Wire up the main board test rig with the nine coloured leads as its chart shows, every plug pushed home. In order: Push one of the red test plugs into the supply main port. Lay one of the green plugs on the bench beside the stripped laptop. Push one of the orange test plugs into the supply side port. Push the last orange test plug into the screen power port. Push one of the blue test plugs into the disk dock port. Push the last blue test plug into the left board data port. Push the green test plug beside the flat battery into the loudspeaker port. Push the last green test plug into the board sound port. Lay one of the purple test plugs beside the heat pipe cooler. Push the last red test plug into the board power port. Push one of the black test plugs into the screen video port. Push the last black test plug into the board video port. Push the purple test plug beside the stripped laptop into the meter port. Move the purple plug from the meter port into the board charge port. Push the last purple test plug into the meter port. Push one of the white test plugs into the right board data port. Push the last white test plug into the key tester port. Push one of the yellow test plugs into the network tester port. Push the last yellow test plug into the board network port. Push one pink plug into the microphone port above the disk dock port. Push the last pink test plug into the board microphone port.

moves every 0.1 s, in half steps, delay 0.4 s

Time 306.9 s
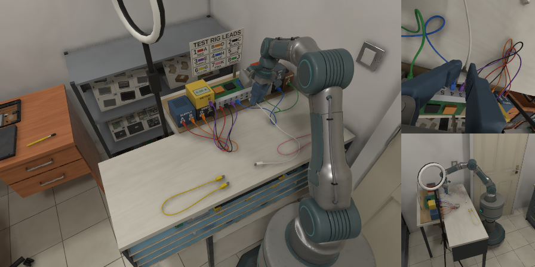C547 R550689472476596489417474451014e575594390

R488514518
hold
hold
hold
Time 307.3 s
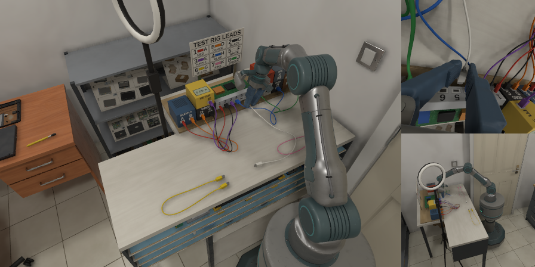C547 R546701483475596491413473459014e573603400

R498498504497500499500
R495496511
R495496513
R494496512
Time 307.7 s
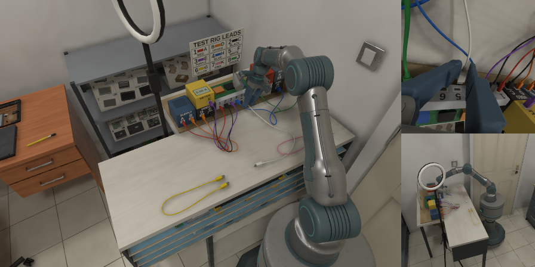C547 R545701484474596492413473458014e572604400

R494496509
R494498509
R495498506
R495498506
